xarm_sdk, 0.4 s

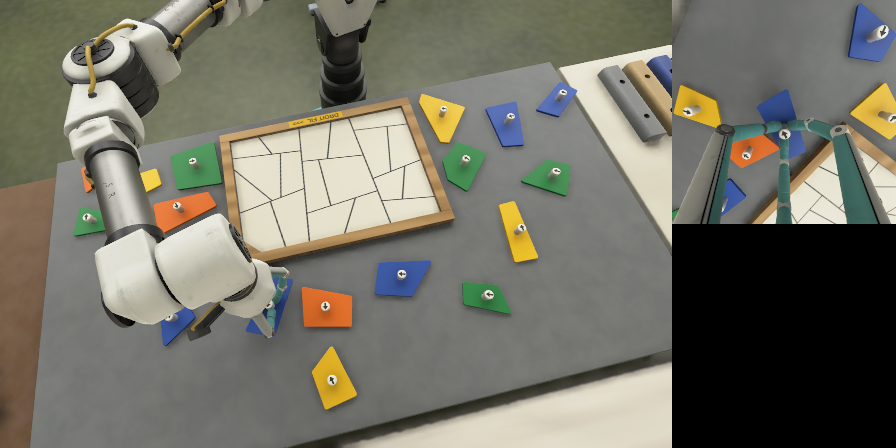R 658 -440 59, 0 0 -100, -100 8 0, 10, tips 0 -11 199, 10 6 199, -10 6 199. Base. Camera 814 -352 700, -36 12 -92, 41 91 -4
arm.set_servo_cartesian([658.1, -440.5, 59.1, -179.8, 0.2, -94.7])
arm.set_gripper_position(50)
arm.move_thumb(0.0, -10.8, 199.0)
arm.move_index(10.2, 5.8, 199.1)
arm.move_middle(-10.4, 6.1, 199.3)
base.move(0.0, 0.0, 0.0)

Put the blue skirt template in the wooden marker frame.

arm.set_servo_cartesian([636.1, -351.4, 72.2, -179.8, 0.2, -110.9])
arm.set_gripper_position(0)
arm.move_thumb(0.0, -6.2, 197.3)
arm.move_index(3.2, 1.9, 197.1)
arm.move_middle(-3.4, 1.1, 196.4)
base.move(0.1, 0.1, 0.0)
